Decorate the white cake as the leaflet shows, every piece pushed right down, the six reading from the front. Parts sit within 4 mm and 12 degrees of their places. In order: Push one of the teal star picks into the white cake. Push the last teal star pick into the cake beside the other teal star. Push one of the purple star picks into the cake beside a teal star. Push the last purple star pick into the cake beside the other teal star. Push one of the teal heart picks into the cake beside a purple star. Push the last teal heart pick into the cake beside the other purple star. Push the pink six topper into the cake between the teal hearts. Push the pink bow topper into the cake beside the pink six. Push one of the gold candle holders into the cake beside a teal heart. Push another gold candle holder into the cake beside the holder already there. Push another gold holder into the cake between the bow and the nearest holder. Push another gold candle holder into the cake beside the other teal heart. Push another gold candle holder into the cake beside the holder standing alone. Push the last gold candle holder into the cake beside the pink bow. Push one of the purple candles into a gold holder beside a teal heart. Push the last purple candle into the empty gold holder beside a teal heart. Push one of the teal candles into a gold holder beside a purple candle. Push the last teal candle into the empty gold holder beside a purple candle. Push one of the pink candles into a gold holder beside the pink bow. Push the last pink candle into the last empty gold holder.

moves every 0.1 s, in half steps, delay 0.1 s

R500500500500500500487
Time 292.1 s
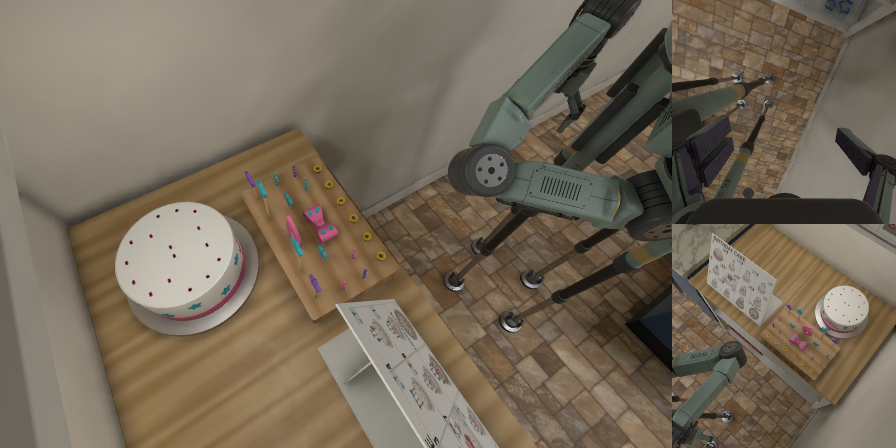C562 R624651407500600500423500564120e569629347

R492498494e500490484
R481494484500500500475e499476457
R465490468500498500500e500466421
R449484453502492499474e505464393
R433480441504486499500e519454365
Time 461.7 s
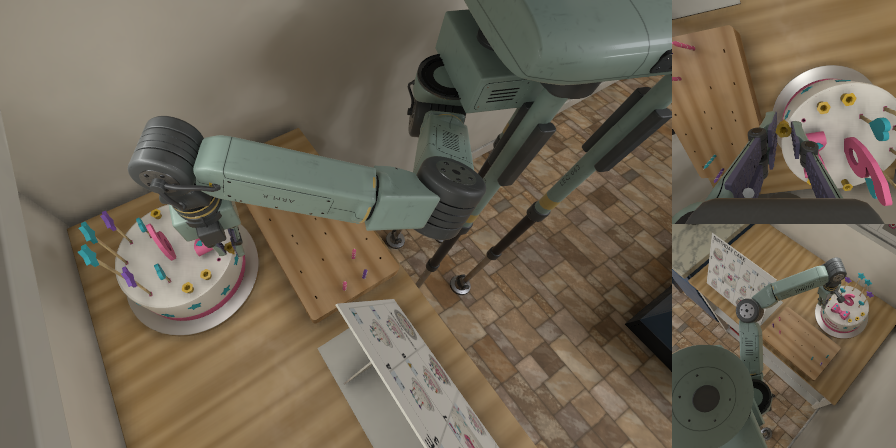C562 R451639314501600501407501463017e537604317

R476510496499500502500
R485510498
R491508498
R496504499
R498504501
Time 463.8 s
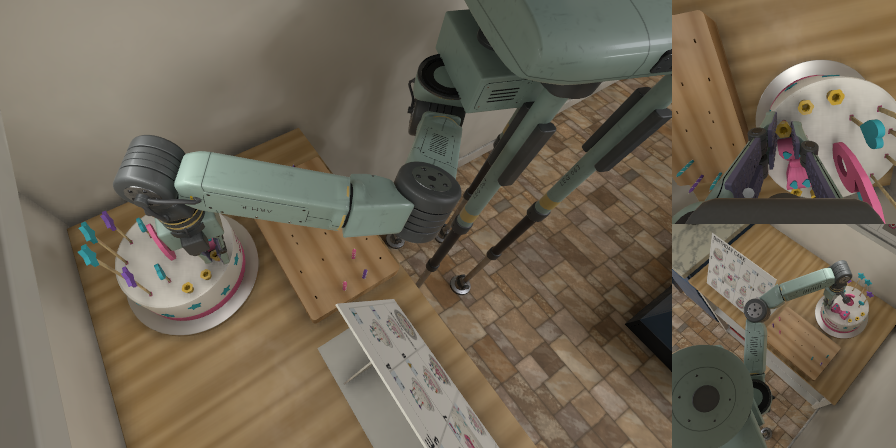C562 R444647313500600500407500463017e532608317

R502510499
R499510498
R499512498
R500510500
R502506499
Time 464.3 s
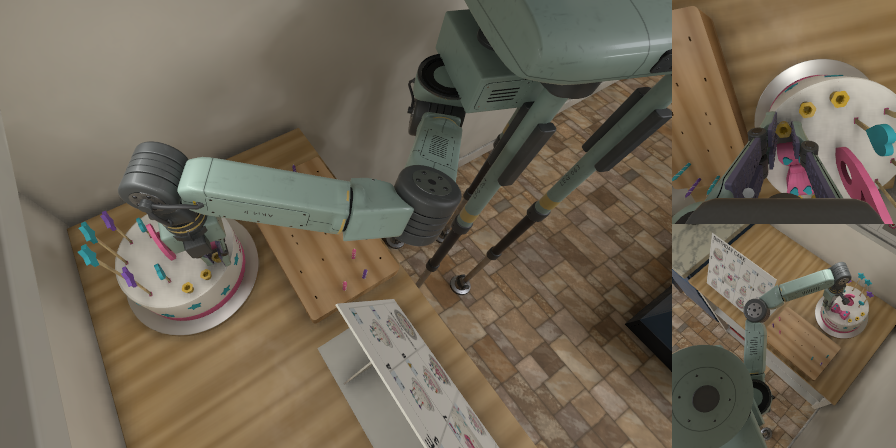C562 R444649313500600501407500463017e532609316

hold
hold
R500500500
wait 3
R500500500500500500510
hold
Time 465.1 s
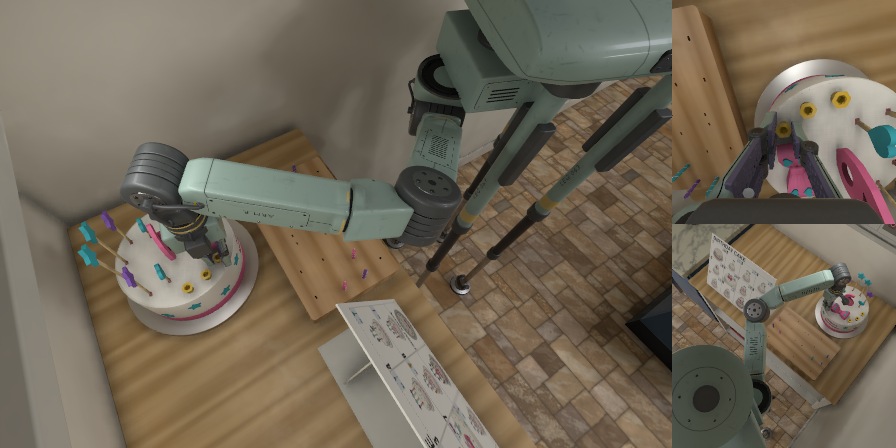C562 R444650313500600500407500463017e532609316

hold
hold
R500494500
R500480500
R503464505
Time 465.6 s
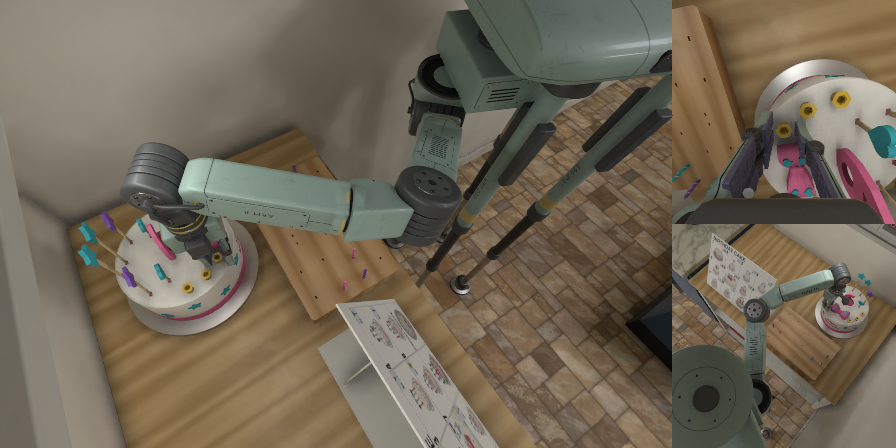C562 R444650313500600500407500463028e532609316

R511456518
R522458536
R533472562502496499500
R542492580502490499500
R548508589507480502500
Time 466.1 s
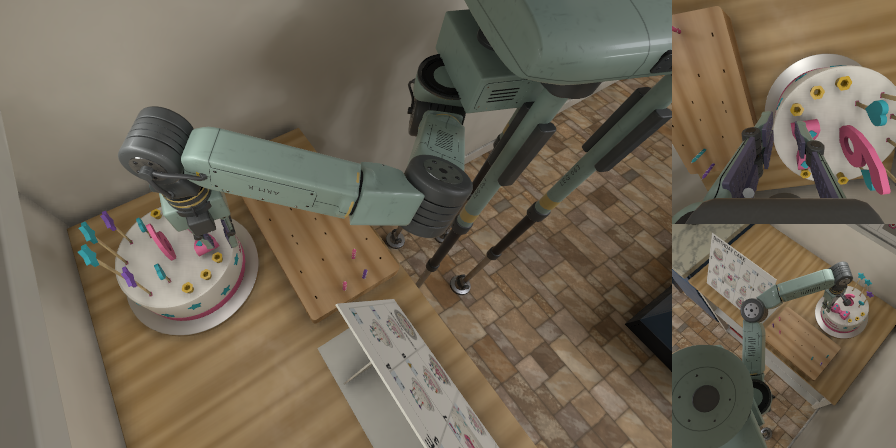C562 R449640321500600501408500462028e536604317

R547516587509470504497
R544518582512466505500
R540518576512464505497
R538518573512464505500e535522485
R537516571510464506500e531524486
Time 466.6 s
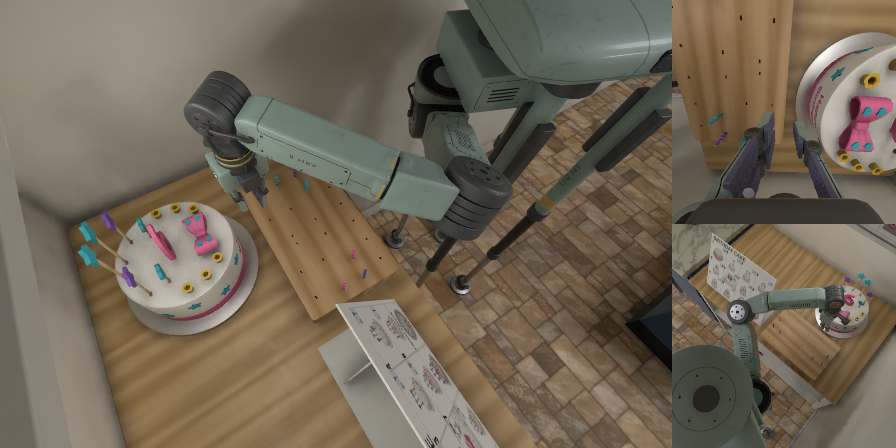C562 R460644343495600506420499440023e548602315

R537518571510464508500e529528486
R538518573508464508500e526528487
R540516576508468508500e525518492
R541518578508472506500
R537516569505480505500
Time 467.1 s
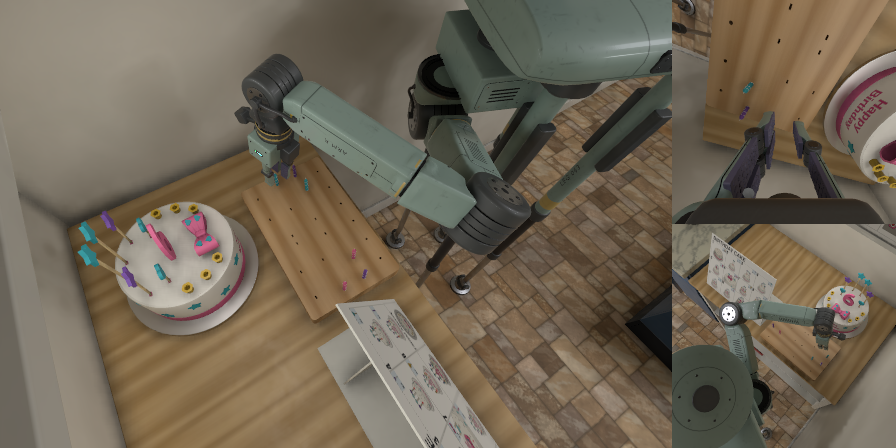C562 R470648362485598509443499418023e556608312

R529516555503488503500
R520514538
R512514524
R508512514
R504510509
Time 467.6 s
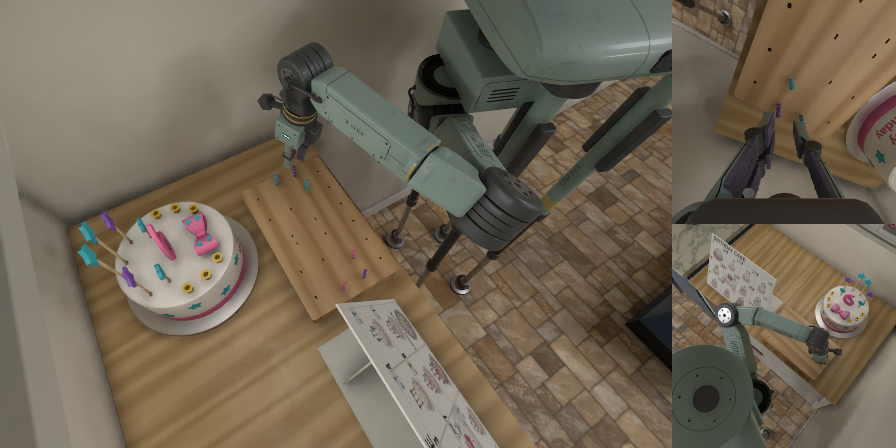C562 R478652375481598509452499412023e559606313

R502506506
hold
R501502502
hold
hold
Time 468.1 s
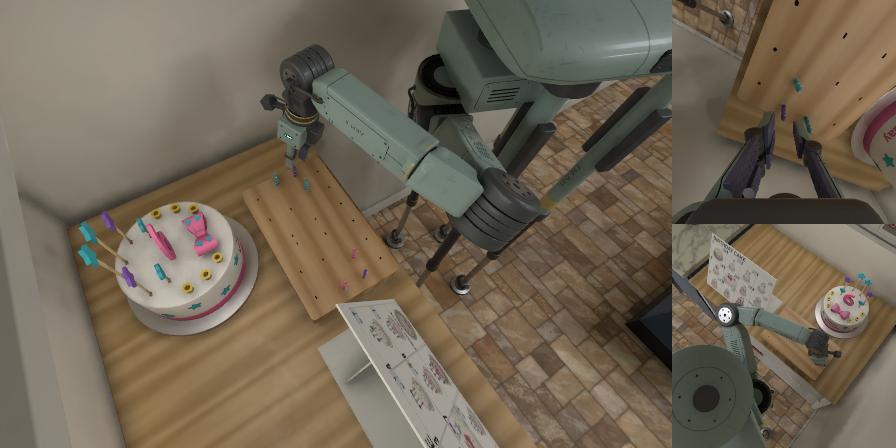C562 R478654376482598510452500413023e558606313

hold
R500512500
R502526499
R502538499
R502544499
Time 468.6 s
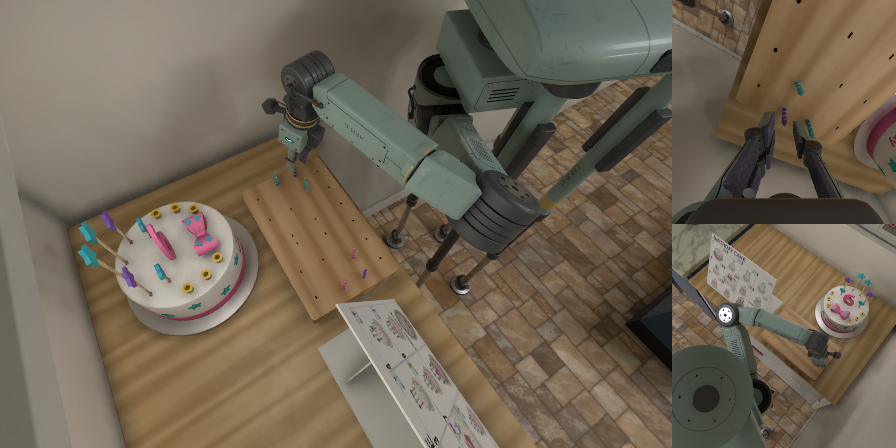C562 R478657376482598510451500413023e558607312

R500540500
R500530500
R500518500
R500512500
R500508500
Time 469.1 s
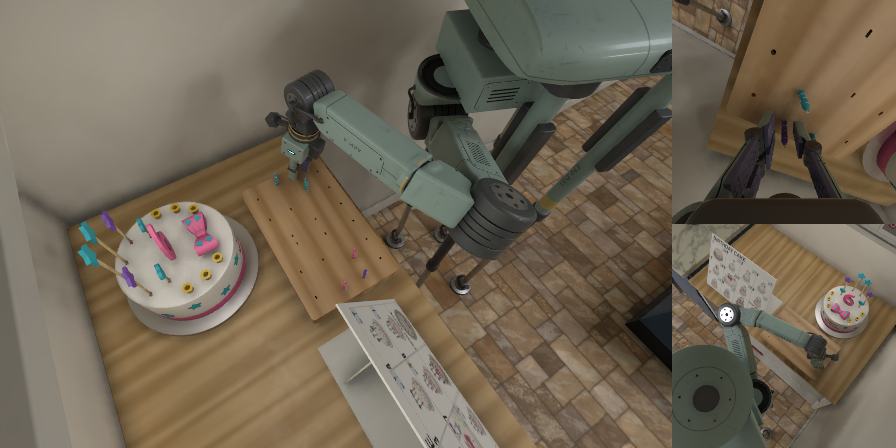C562 R478666376482598510452500413023e558610311

hold
R500502500
R500500500500500500477
hold
R500500500
hold
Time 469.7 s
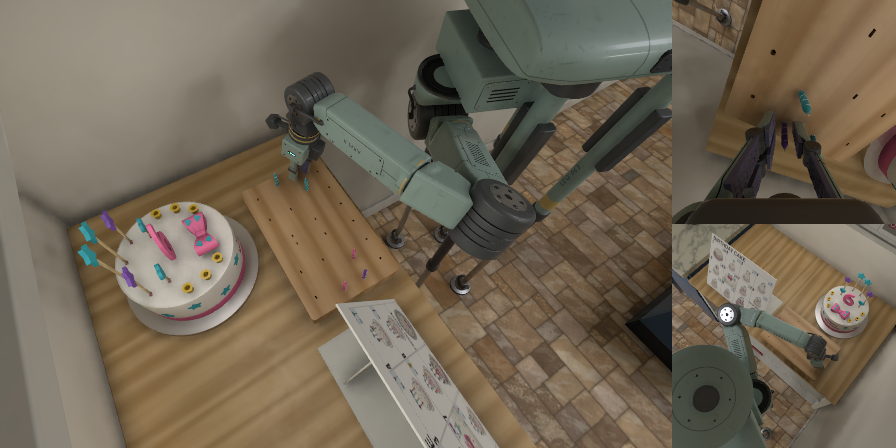C562 R478666376482598510452500413019e558611311

hold
hold
hold
hold
hold
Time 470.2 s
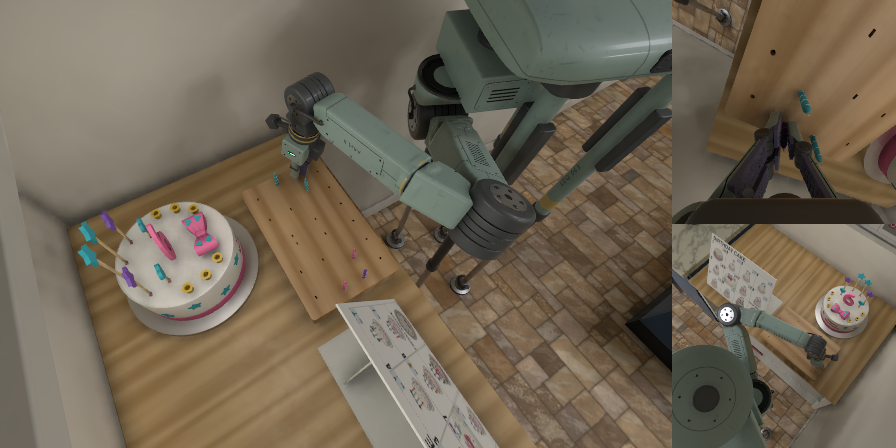C562 R478667376482598510452500413007e558611311

hold
R500486500
R500472500
R500458500
R500448500
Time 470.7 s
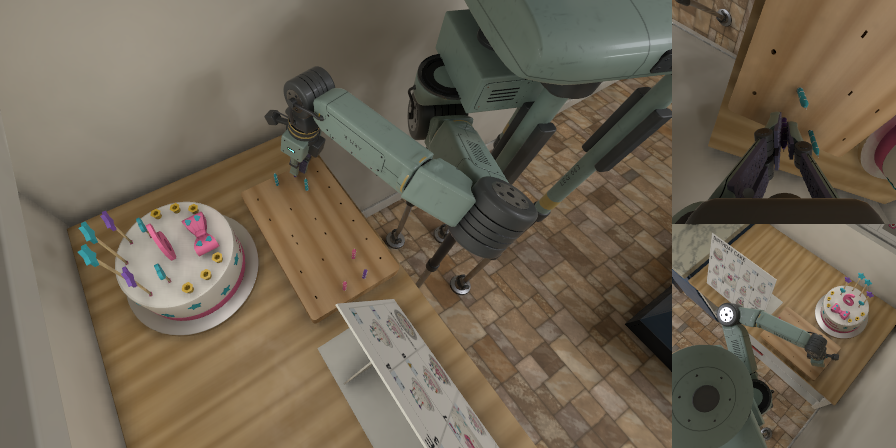C562 R478664376481598510452500413007e558610311

R495436497e493486506
R488430493e477506498
R466434480e463506499
R443446465
R424460454
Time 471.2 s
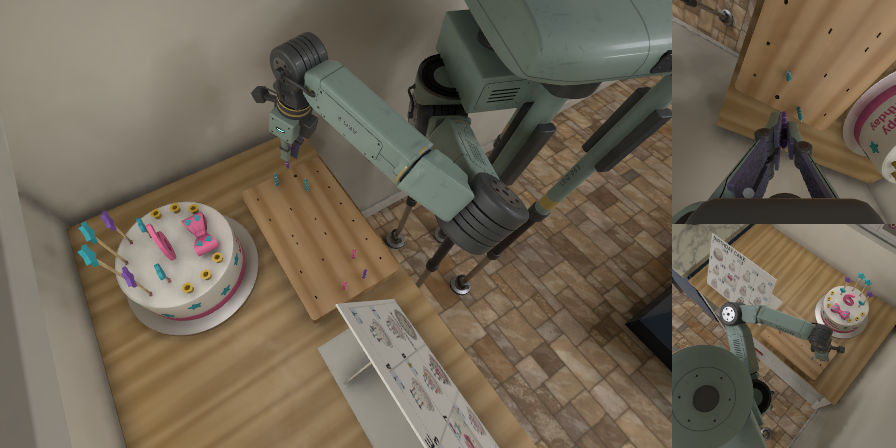C562 R475647374481598510451500413007e554608312

R412470447500498500500
R407478446
R404478442
R407478444
R406478442
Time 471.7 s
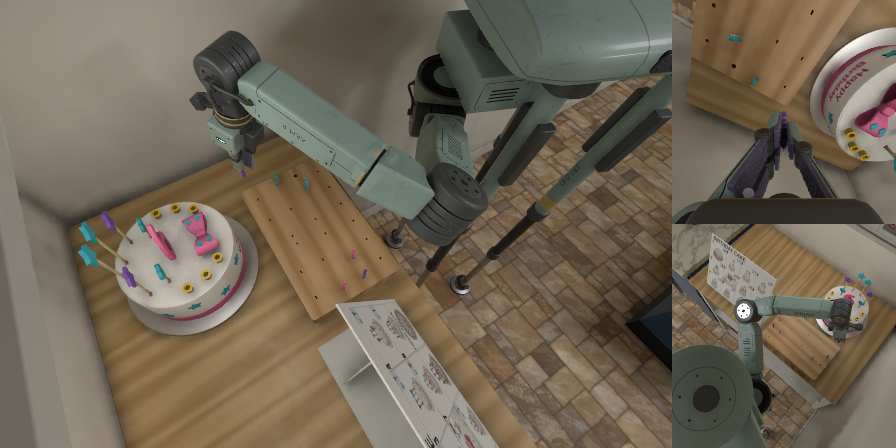C562 R453639361483598511452502412007e540606315

R409478443
R406478442
R407482446
R412488448
R424494456
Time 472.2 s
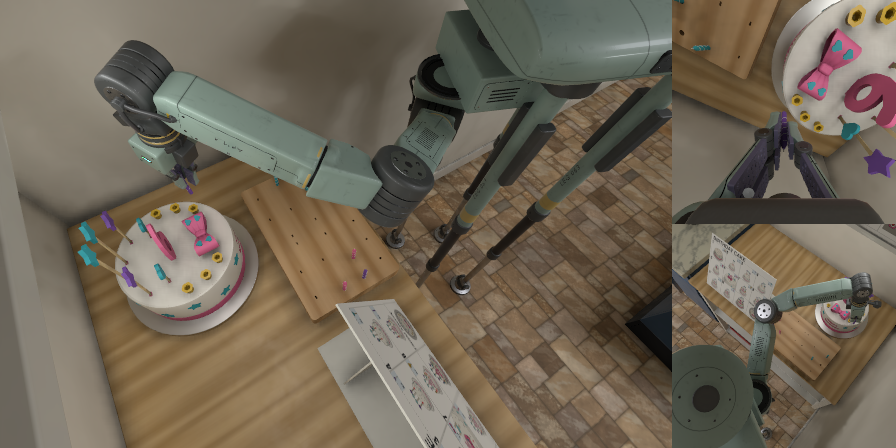C562 R427633345483598512452502412007e522605322

R438496460
R453500471
R468504479
R478508487
R488508493498498501500
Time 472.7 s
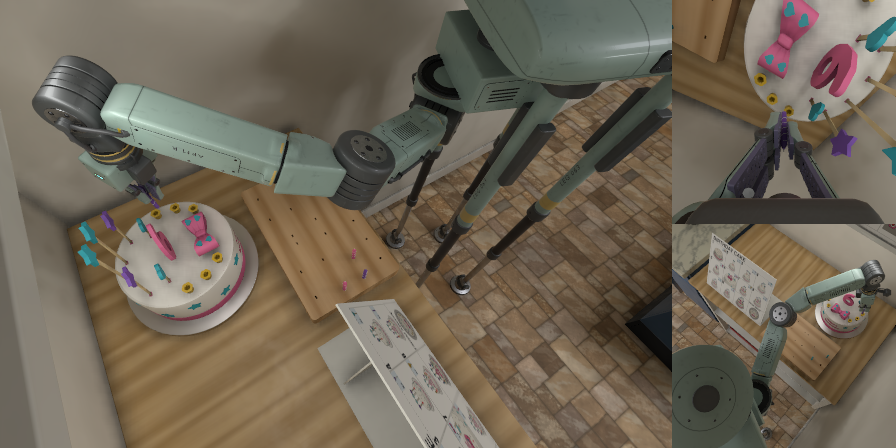C562 R413632337482598511452501412007e509606330

R493506496
R495504497
hold
R498502501
hold
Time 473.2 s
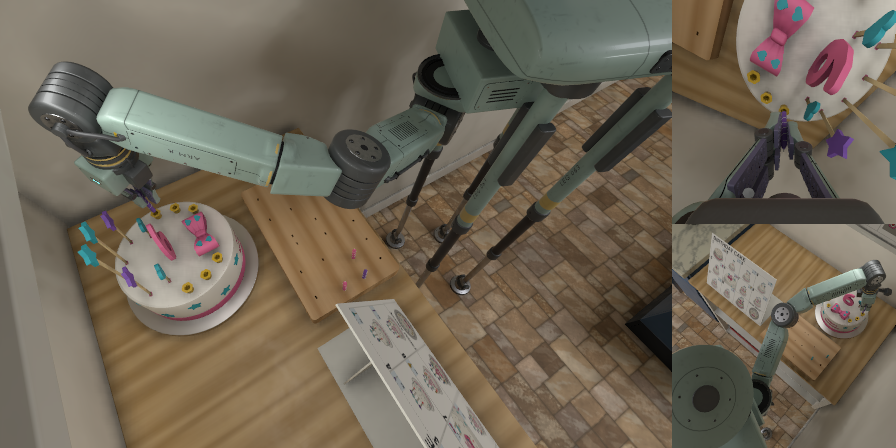C562 R412634336482598510453500412007e507607331

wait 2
R498502501
R494504502
R495508503
R497510503
R498510501
R500508500
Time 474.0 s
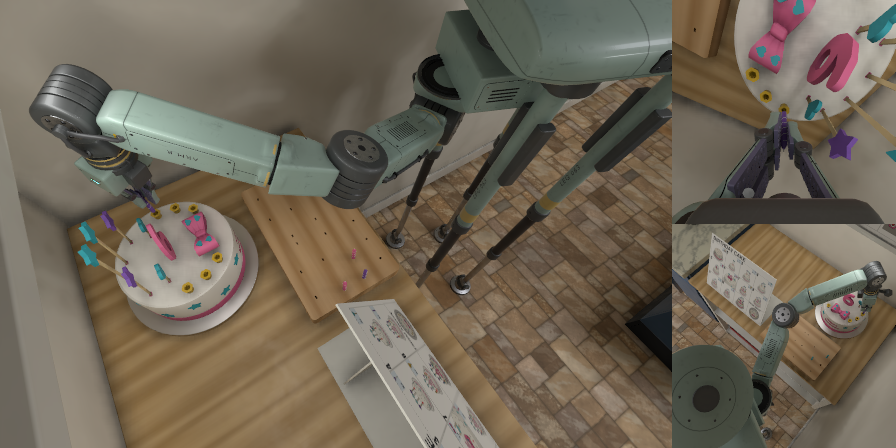C562 R411635337482598510453500412007e506607331

R500510500
R500510500
R500510500
R500510500
R500510500
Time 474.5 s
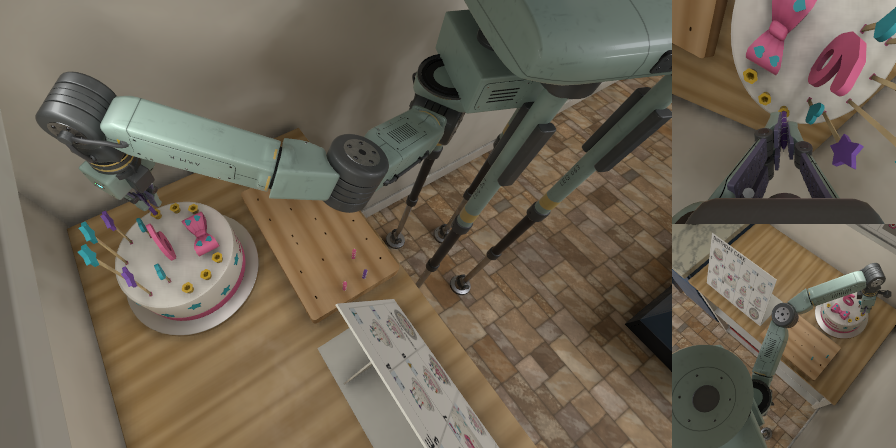C562 R411638337482598510453500412007e507609330

R500510500
R500508500
hold
R500502500
hold
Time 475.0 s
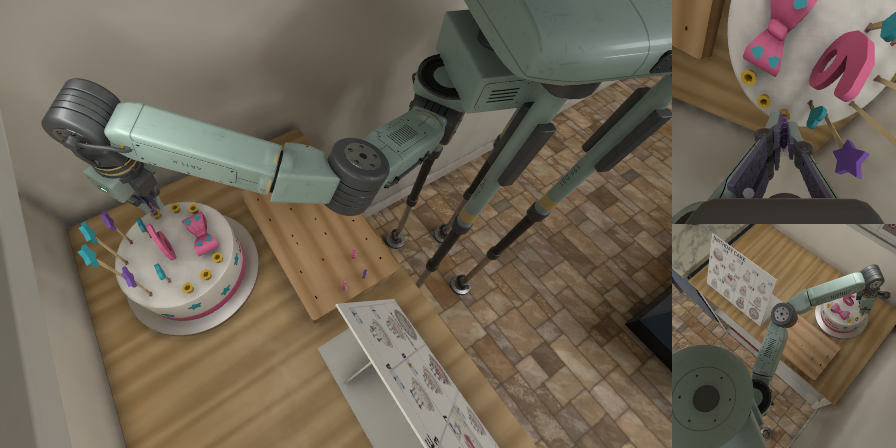C562 R411640337482598510453500412007e507610329

hold
hold
R500500500500500500511
hold
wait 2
R506498498
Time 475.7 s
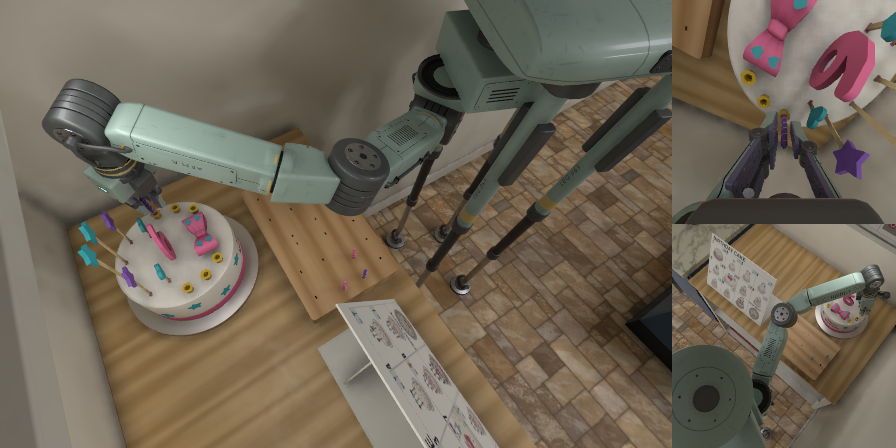C562 R411640337482598510453500412018e507610329

R518490497
R535486493
R559490487500502500500
R580500481499506498500
R597506477499516496500
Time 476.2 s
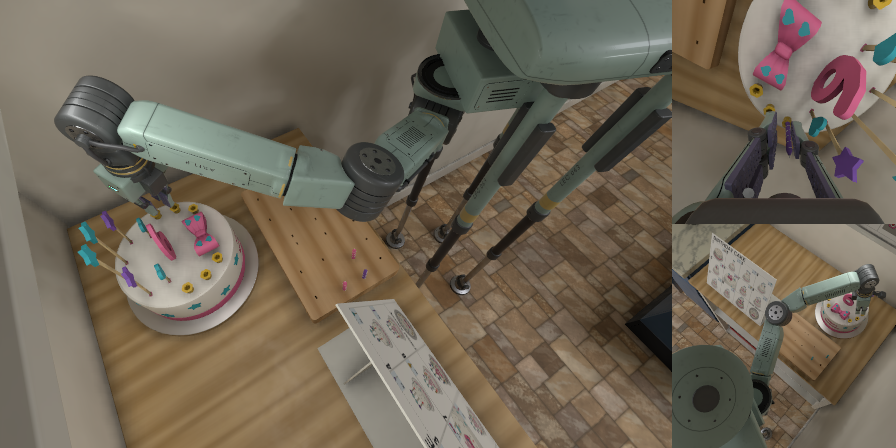C562 R418638335482598510452500412018e514608325

R606508477498524494500
R609508476498532494500
R607508476498536492500
R603510475496538493500
R595512477496538493503
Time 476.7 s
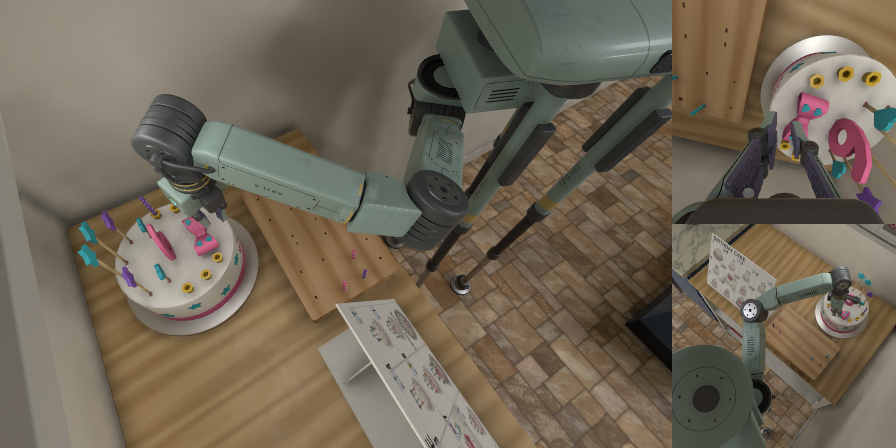C562 R445640329487599511434500425018e537611314

R591514478496538493500e571508486
R590516481494538493500e577490494
R590516481494538493500e578496496
R590516479494538493500e577498501
R588516479495538495500e581490508
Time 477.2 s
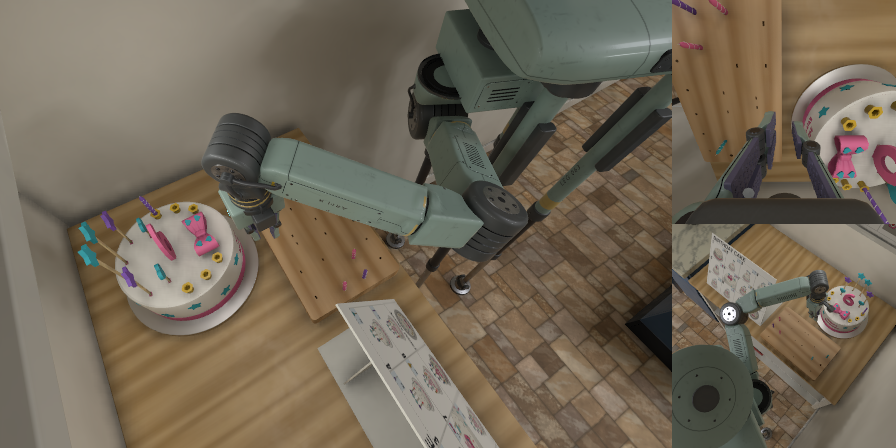C562 R469643324495600508413499451021e558612311

R590516479495538495500e583500507
R597516477493538496500e590504512
R599518476493534498500e597498522
R602518478495532497500e600506526
R596516479497526497500e593498534
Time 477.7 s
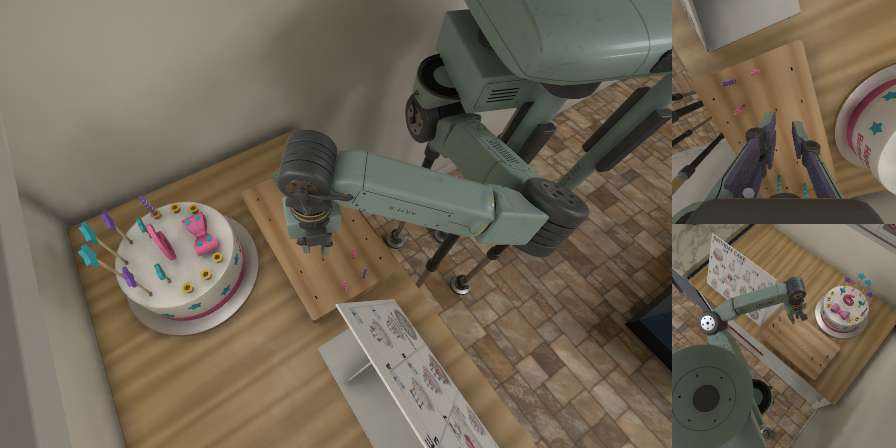C562 R494648318499600503402499483021e581612314

R582516481498518499500e582494537
R564514485498512499500e561504528
R546512488e541514516
R529514492
R519512495
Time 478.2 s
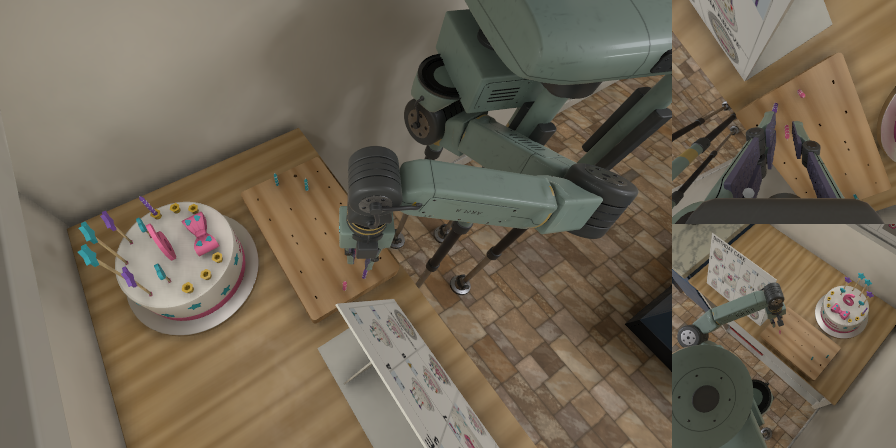C562 R514652313500600500400500499021e601613321

R510510497
R506506498
R502504499
R502502499
R502502499
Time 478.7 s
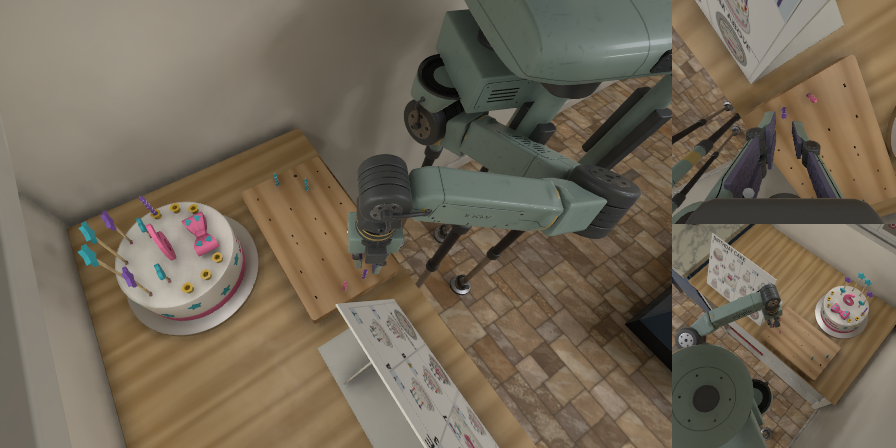C562 R517654312500600500400500498021e604615322

hold
hold
R499516502
R497534505
R499544502
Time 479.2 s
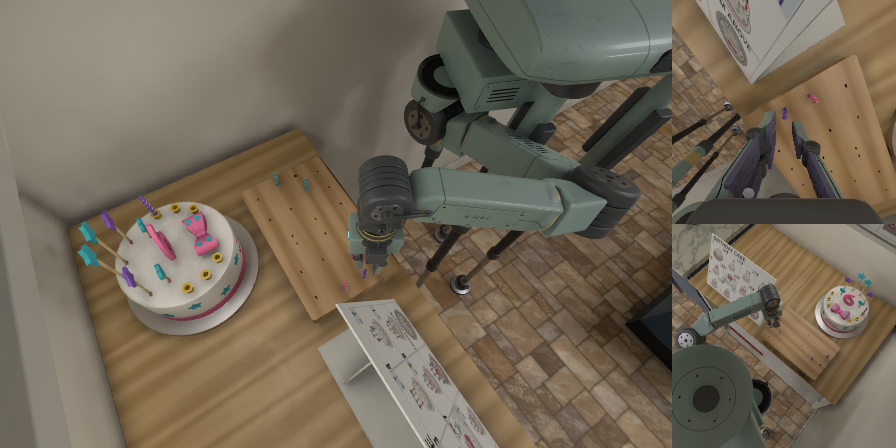C562 R517655312500600500400500498021e604616322

R498544501
R500536500
R500522500
R500512500
R500506500
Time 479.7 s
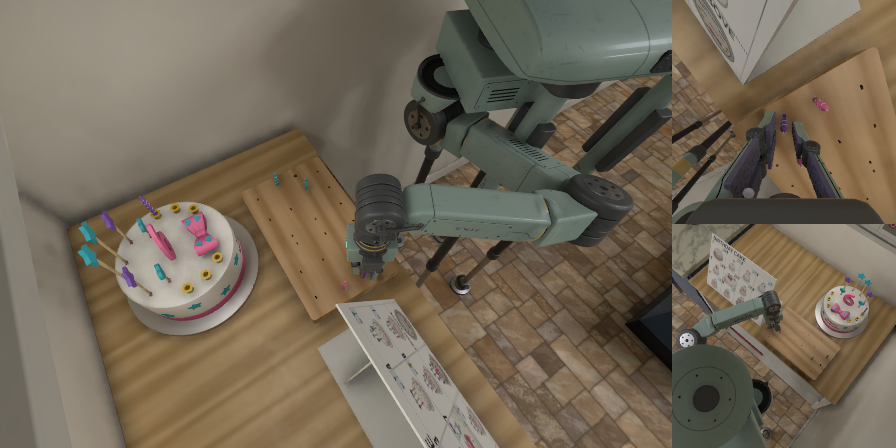C562 R516665313500600500400500498021e605621321

R500504500
hold
hold
R500500500500500500479
hold
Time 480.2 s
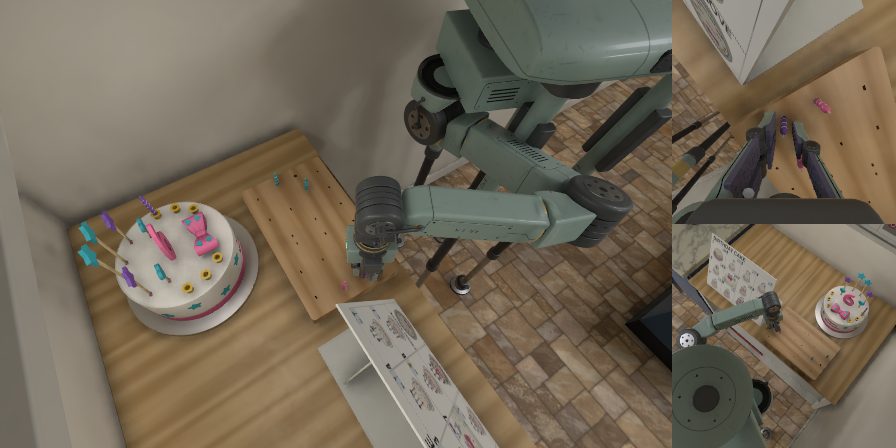C562 R516666313500600500400500498021e605621321

hold
hold
hold
hold
hold
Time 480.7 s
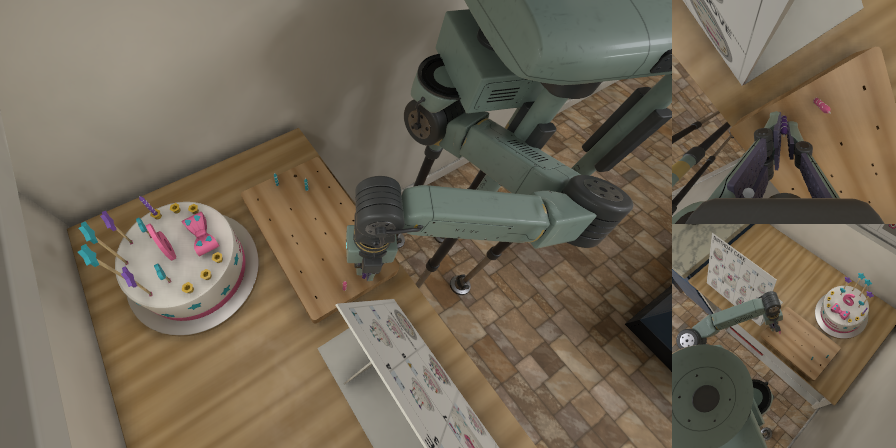C562 R516666313500600500400500498007e605621321

hold
hold
hold
R500486500
R500470500
R500454500
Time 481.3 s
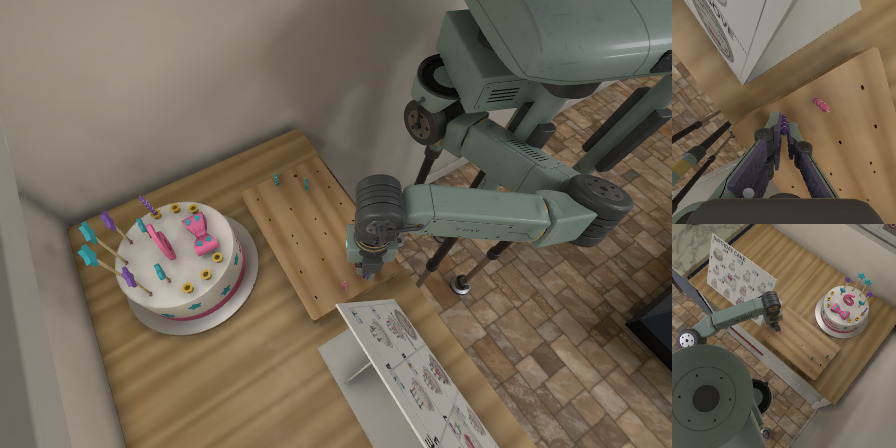C562 R516665313500600500400500498007e605621321

R498444501
R494434500
R483428496e473456501
R454436491e450454490
R424448487e422456479
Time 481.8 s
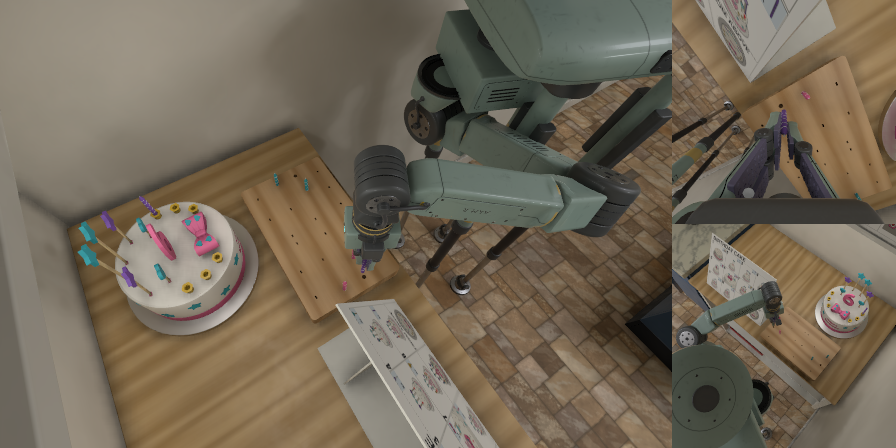C562 R514648312500600500400500498007e601613322

R403464484
R394472482
R390478481e390492473
R385482480
R385484480499498502500
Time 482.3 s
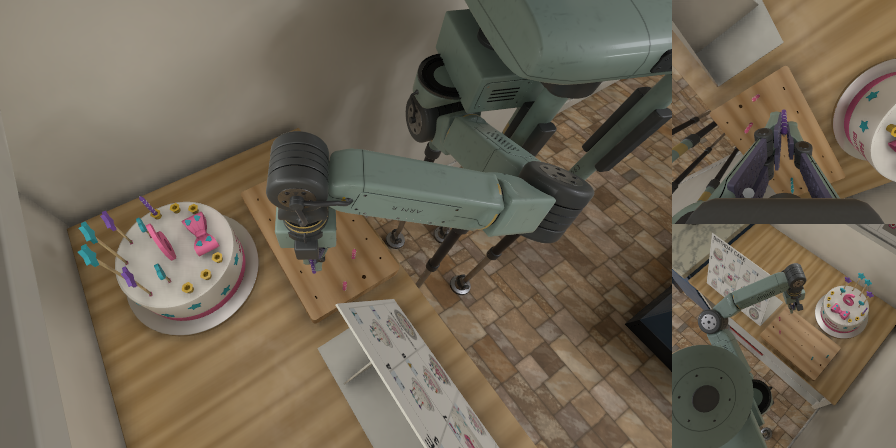C562 R488639308501600501400501498007e576605315

R387484480
R385482480
R388484482
R387484480
R392484481
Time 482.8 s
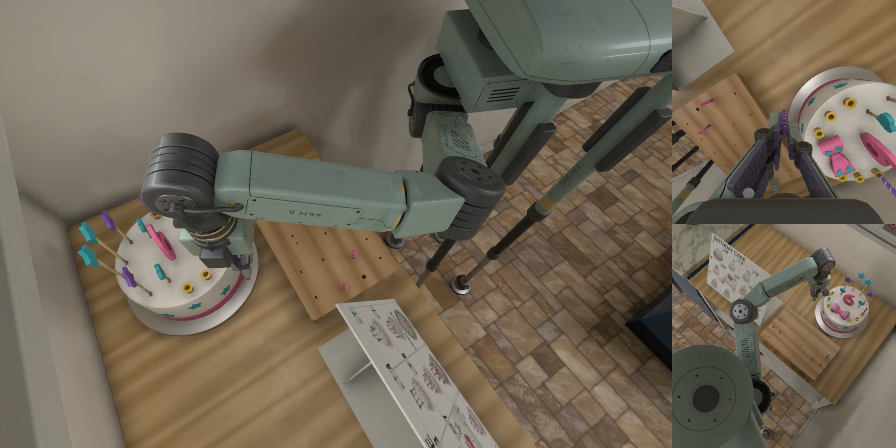C562 R458634303501600501400501498007e545603316

R407486483
R420490486
R439498487
R456504491
R473508492
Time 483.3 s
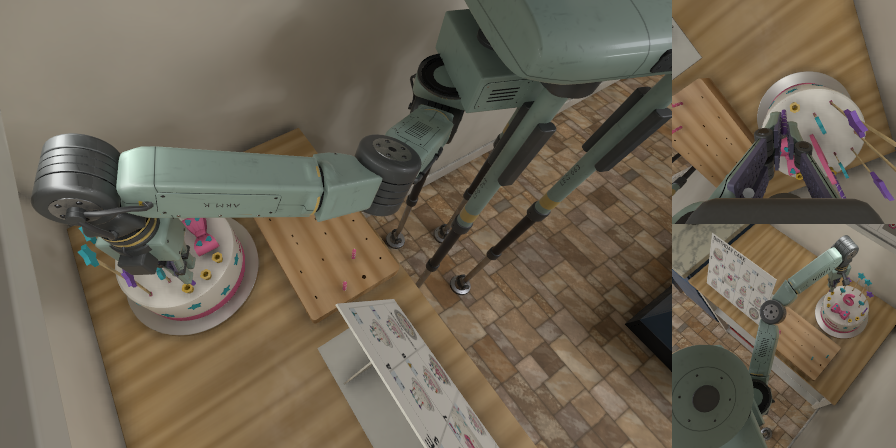C562 R437632300500600501400500498007e518603325

R483508496
R491506496
R495504497
R498504499
hold
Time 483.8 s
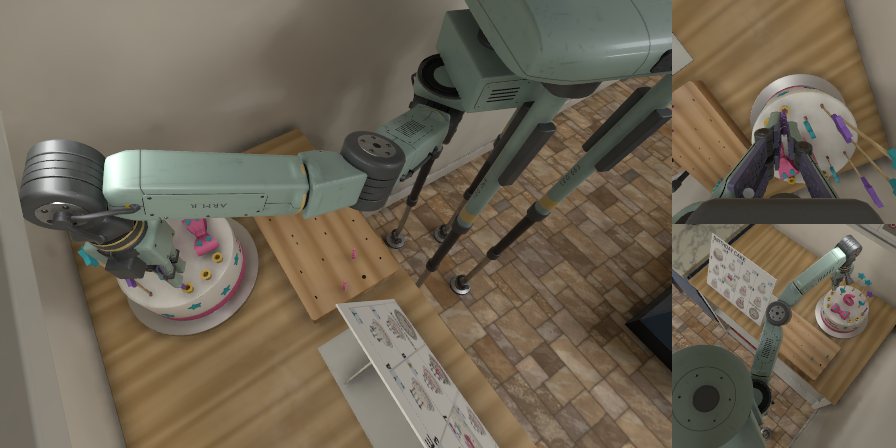C562 R433633299500600500400500497007e512604328

hold
hold
R499502502
R498504507
R498506509
R500506506
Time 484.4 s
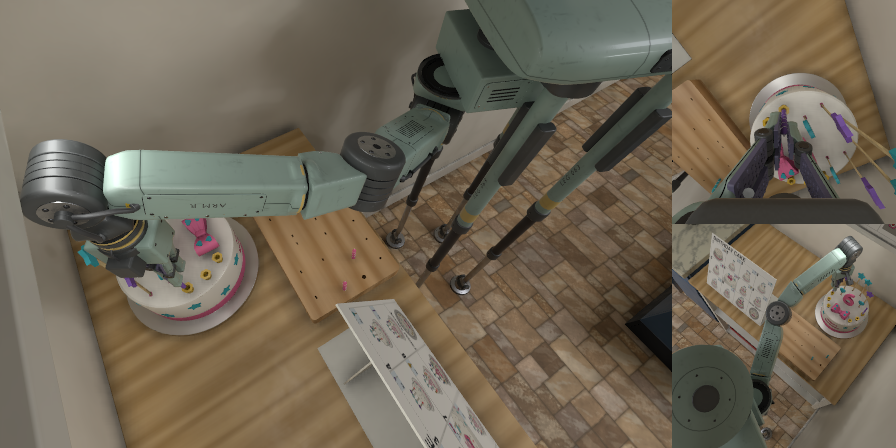C562 R433634300500600500400500497007e512604328

R501508504
R500510500
R499512498
R500512500
R500510500
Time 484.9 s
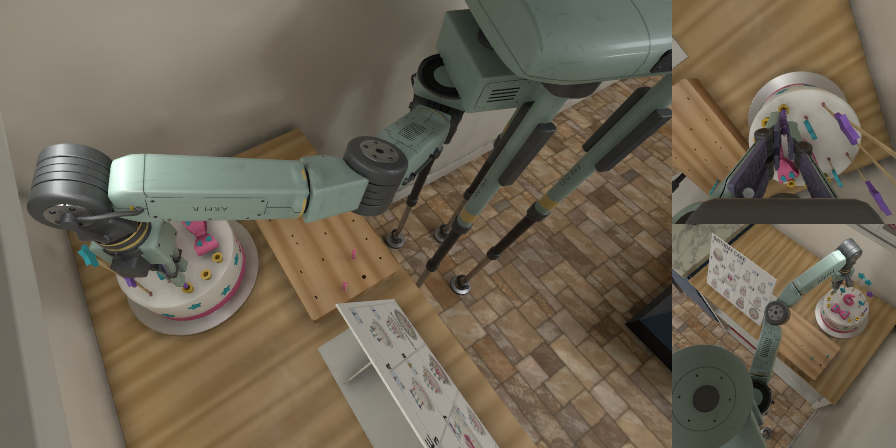C562 R433636300500600500400500498007e514605327

R500508500
R500510500
R500510500
R500510500
hold
